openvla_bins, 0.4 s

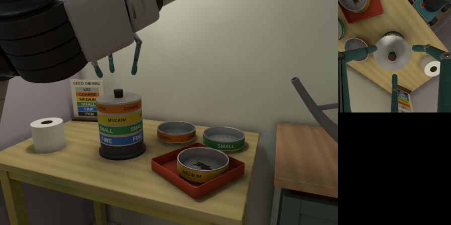R -159 -123 793, 1 96 30, -99 -3 14, 95, tips 0 -54 199, 47 27 200, -46 27 200. Base. Camera 385, -1 -95 -30

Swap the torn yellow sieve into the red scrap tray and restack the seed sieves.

128 128 128 128 128 128 160 128 126 128 129 129 128 127 129 128 128 128 128
